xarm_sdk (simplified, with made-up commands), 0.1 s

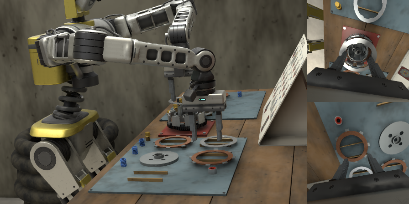R 509 -282 63, 0 0 -100, -100 -2 0, 57. L 380 8 105, 0 0 -100, 100 1 0, 64. Base. Camera 801 -1585 471, -31 93 -22, 95 29 -10
right.set_servo_cartesian([509.1, -282.2, 62.8, 179.7, 0.1, -88.9])
right.set_gripper_position(439)
left.set_servo_cartesian([379.5, 8.4, 105.4, -180.0, -0.2, 90.4])
left.set_gripper_position(496)
base.move(0.0, 0.0, 0.0)

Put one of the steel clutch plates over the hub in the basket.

right.set_servo_cartesian([520.0, -305.3, 50.1, 180.0, 0.0, -89.4])
left.set_servo_cartesian([380.1, 4.0, 83.8, -180.1, 0.1, 90.3])
left.set_gripper_position(543)
